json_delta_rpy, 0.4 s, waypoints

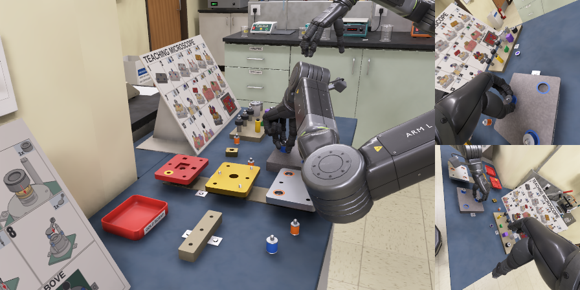R 417 -305 233, 0 0 -100, 71 70 0, 96, tips 15 -12 123, 21 106 124, 4 106 125, -13 107 122, -28 104 102. L 462 0 41, 0 0 -100, -72 70 0, 15, tips 16 -31 125, 24 -63 125, 6 -60 125, -10 -42 58, -22 -41 52. Base. Camera 265 906 439, 36 -84 -40, -92 -38 -2

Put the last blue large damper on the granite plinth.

{"right": {"position": {"x": 0.2, "y": 0.0, "z": 0.0}, "thumb": {"thumb_x": -0.1, "thumb_y": 0.1, "thumb_z": 0.0}, "ring": {"ring_x": 0.0, "ring_y": -0.1, "ring_z": 0.0}, "little": {"little_x": 0.0, "little_y": -0.1, "little_z": 0.0}}, "left": {"position": {"x": -2.1, "y": 12.3, "z": 26.5}, "rotation": {"roll": -0.2, "pitch": -0.3, "yaw": 0.7}, "grip": 0.38, "thumb": {"thumb_x": -0.1, "thumb_y": 10.4, "thumb_z": 0.0}, "index": {"index_x": 0.1, "index_y": -10.2, "index_z": 0.0}, "middle": {"middle_x": 0.0, "middle_y": -12.1, "middle_z": 0.1}, "ring": {"ring_x": 0.0, "ring_y": 2.5, "ring_z": 3.6}, "little": {"little_x": 0.0, "little_y": 0.0, "little_z": 3.0}}, "base": {"forward": 0.0, "left": -0.1, "turn_left": 0.0}}
